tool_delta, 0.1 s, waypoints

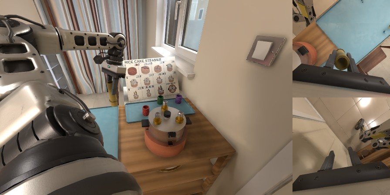R 387 297 -345, 0 100 0, -97 0 24, 44. L -161 260 466, -21 95 -21, -74 -1 67, 31. Base. Head 55 33. Camera 492, 0 54 84, 100 0 0

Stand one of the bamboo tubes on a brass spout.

R499500501500500499500 L472449480506499484490 B500500500 E498500
